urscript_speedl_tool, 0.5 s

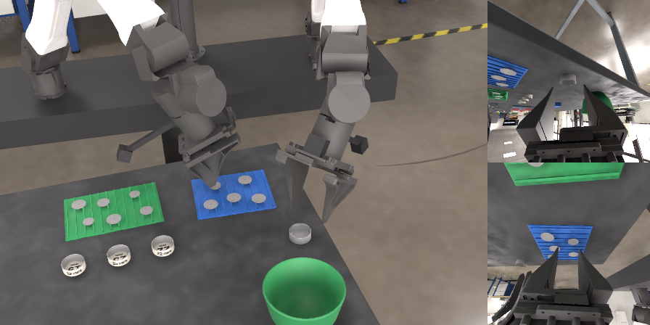R -88 635 827, 46 88 9, -11 -4 99, 37. L 80 633 724, -40 78 -49, 82 6 -57, 54. Camera 675, -3 59 80, 100 4 0

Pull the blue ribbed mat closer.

speedl(in_tool([0.004, 0.003, 0.001, -0.02, 0.02, 0.00]), a=5) # right
rq_move(143) # right
speedl(in_tool([-0.009, 0.008, 0.003, -0.03, -0.03, 0.06]), a=5) # left
rq_move(90) # left
